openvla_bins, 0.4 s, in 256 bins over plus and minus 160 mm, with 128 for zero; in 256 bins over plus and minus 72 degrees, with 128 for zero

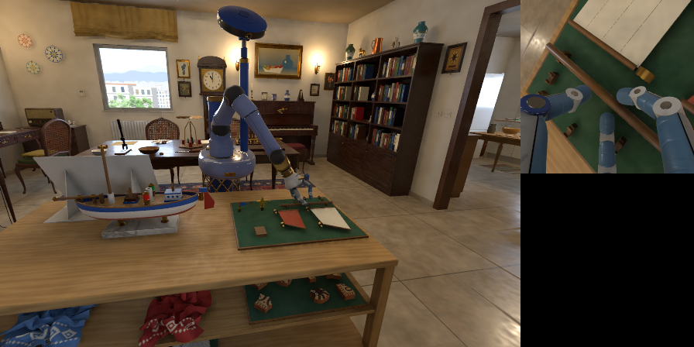R 212 127 1137, 54 82 19, -82 57 -10, 31, tips 0 -29 147, 18 11 147, -19 11 146. Base. Camera 507, 2 -95 -31

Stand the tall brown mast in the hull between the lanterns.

132 134 130 128 128 128 57 128 128 128 128 128 128 128 128 128 128 128 128
